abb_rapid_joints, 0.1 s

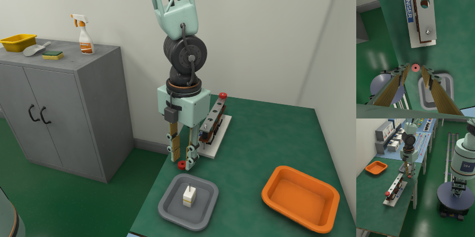R joints 56 42 123 1 15 -34, 385 -523 45, 0 0 -100, -38 -93 0, 46. Torso joints 148. Base. Camera -114 -667 543, 79 25 -56, 30 -95 0
MoveAbsJ [55.9,42.3,123.0,0.7,14.7,-34.4], vmax, fine, tool0;
g_MoveTo 46.0;
Set_torso [148.3];
Set_base [0.0,0.0,0.0];

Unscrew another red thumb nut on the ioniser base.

MoveAbsJ [55.6,39.5,122.3,0.7,18.3,-17.5], vmax, fine, tool0;
Set_base [-0.2,-0.1,0.0];
